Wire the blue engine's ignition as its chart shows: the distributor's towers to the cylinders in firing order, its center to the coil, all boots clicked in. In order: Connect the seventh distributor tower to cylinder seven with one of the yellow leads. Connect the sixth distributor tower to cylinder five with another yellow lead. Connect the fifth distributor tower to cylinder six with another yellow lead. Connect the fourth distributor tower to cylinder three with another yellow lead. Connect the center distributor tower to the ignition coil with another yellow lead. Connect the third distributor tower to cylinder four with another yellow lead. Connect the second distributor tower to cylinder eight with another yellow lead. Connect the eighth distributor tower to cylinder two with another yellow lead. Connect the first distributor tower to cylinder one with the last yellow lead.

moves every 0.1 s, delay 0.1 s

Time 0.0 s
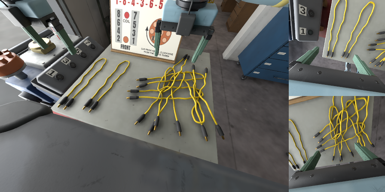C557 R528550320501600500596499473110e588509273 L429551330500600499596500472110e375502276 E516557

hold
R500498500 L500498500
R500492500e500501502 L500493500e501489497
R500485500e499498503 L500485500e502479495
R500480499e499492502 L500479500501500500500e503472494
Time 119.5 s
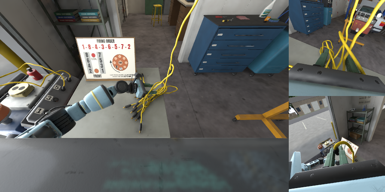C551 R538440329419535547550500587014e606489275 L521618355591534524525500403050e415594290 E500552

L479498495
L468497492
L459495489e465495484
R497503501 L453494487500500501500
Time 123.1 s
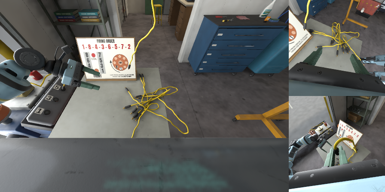C551 R506479344433564539550500587014e591494288 L449583338574564520526500403090e366562263 E500552

hold
hold
hold
hold
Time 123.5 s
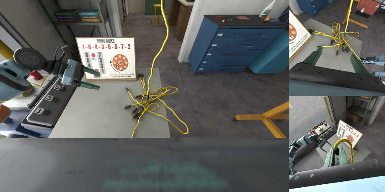C551 R506479344433564539550500587014e591494288 L449583338574564520526500403090e366562263 E500552

hold
hold
hold
hold
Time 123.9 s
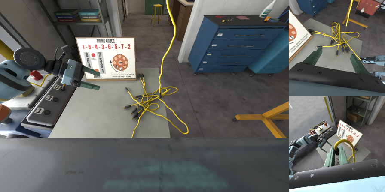C551 R506479344433564539550500587014e591494288 L449583338574564520526500403090e366562263 E500552

hold
hold
hold
hold
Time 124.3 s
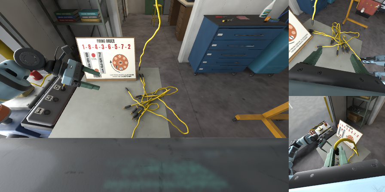C551 R506479344433564539550500587014e591494288 L449583338574564520526500403090e366562263 E500552

hold
hold
hold
hold
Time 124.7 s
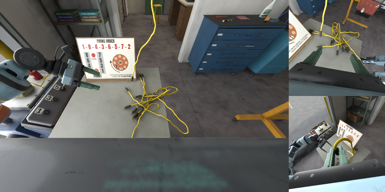C551 R506479344433564539550500587014e591494288 L449583338574564520526500403090e366562263 E500552

hold
hold
hold
hold
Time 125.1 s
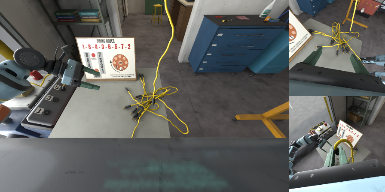C551 R506479344433564539550500587014e591494288 L449583338574564520526500403090e366562263 E500552

hold
hold
hold
hold
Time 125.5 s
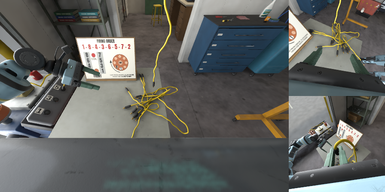C551 R506479344433564539550500587014e591494288 L449583338574564520526500403090e366562263 E500552

hold
hold
hold
hold
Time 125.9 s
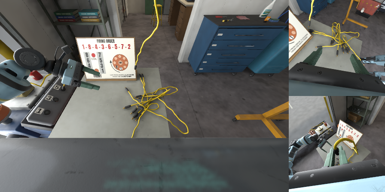C551 R506479344433564539550500587014e591494288 L449583338574564520526500403090e366562263 E500552

hold
hold
hold
hold
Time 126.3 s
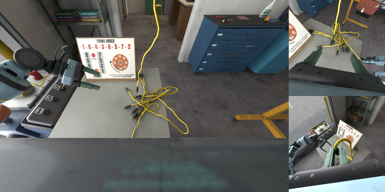C551 R506479344433564539550500587014e591494288 L449583338574564520526500403090e366562263 E500552

hold
hold
hold
hold
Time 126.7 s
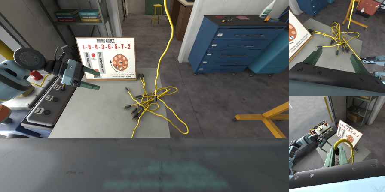C551 R506479344433564539550500587014e591494288 L449583338574564520526500403090e366562263 E500552

hold
hold
hold
hold
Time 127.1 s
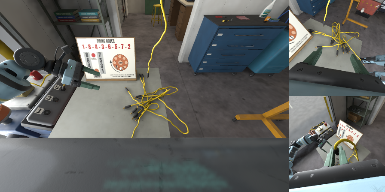C551 R506479344433564539550500587014e591494288 L449583338574564520526500403090e366562263 E500552

hold
hold
hold
hold
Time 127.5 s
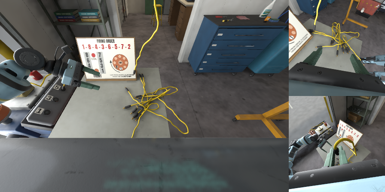C551 R506479344433564539550500587014e591494288 L449583338574564520526500403090e366562263 E500552

hold
hold
hold
hold
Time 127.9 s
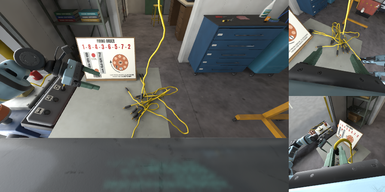C551 R506479344433564539550500587014e591494288 L449583338574564520526500403090e366562263 E500552

hold
hold
hold
hold
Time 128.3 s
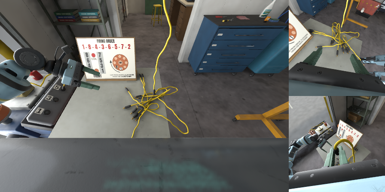C551 R506479344433564539550500587014e591494288 L449583338574564520526500403090e366562263 E500552

hold
hold
hold
hold
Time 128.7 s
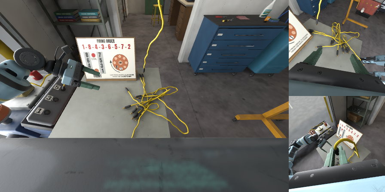C551 R506479344433564539550500587014e591494288 L449583338574564520526500403090e366562263 E500552

hold
hold
hold
hold
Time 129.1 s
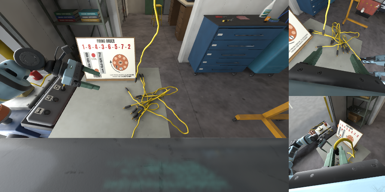C551 R506479344433564539550500587014e591494288 L449583338574564520526500403090e366562263 E500552

hold
hold
hold
hold
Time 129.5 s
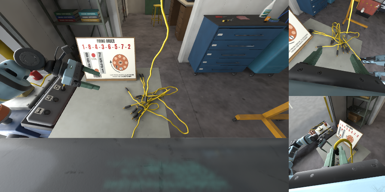C551 R506479344433564539550500587014e591494288 L449583338574564520526500403090e366562263 E500552

hold
hold
hold
hold
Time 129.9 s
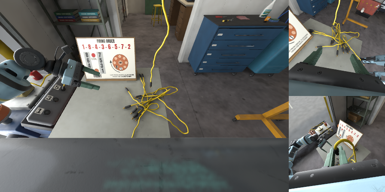C551 R506479344433564539550500587014e591494288 L449583338574564520526500403090e366562263 E500552

hold
hold
hold
hold
